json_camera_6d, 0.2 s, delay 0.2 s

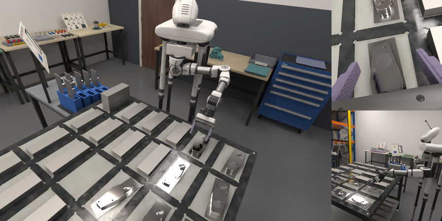R 197 146 1083, -41 91 -11, -86 -34 38, 91. Base. Camera 820, 6 -81 -58
{"arm": {"position": [0.197, 0.146, 1.083], "rotation": [-0.309, -0.247, -0.919, -0.860, -0.340, 0.381], "gripper": 0.091}, "base": [0.000, 0.000, 0.000]}

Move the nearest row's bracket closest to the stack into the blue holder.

{"arm": {"position": [0.217, 0.140, 1.090], "rotation": [-0.304, -0.241, -0.922, -0.862, -0.343, 0.374], "gripper": 0.091}, "base": [0.000, 0.000, 0.000]}
